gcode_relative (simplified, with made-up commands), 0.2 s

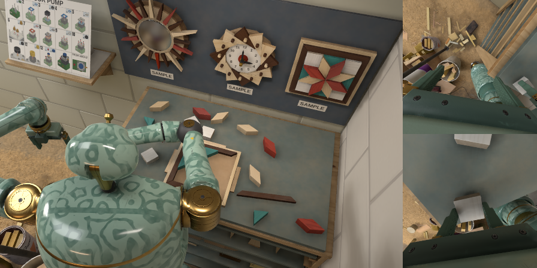R 348 94 56, 0 0 -100, -53 -85 0, 54. L 402 336 155, 1 0 -100, 0 -100 0, 110. Base. Camera -289 -239 1136, 61 1 -79, 2 -100 1

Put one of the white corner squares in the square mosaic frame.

T1 G91 G1 X-0.1 Y-17.1 Z22.6 A0.0 B0.0 C1.0 S44.0
